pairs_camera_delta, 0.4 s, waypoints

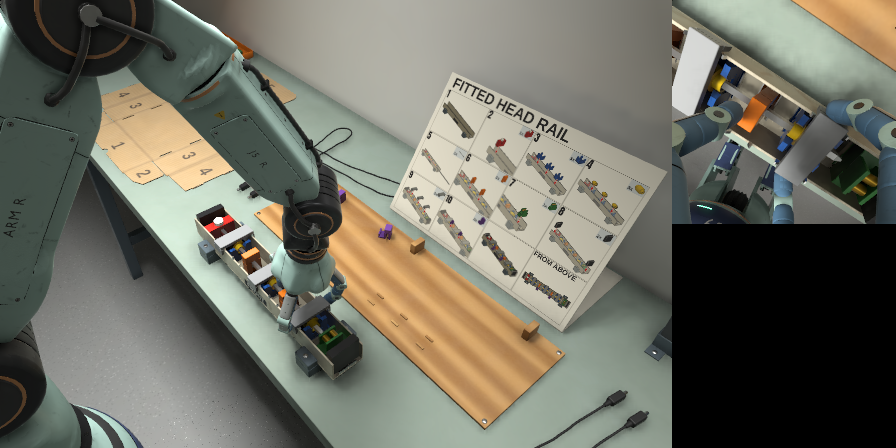R -60 125 882, -11 61 78, 63 65 -42, 77, tips 0 -46 146, 41 23 147, -41 23 147. Base. Camera 752, -2 -74 -67

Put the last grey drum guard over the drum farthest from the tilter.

position x=+0 y=+1 z=+1 grip=+3 thumb thumb_x=+0 thumb_y=-12 thumb_z=+0 index index_x=-5 index_y=+4 index_z=-1 middle middle_x=+5 middle_y=+5 middle_z=-1
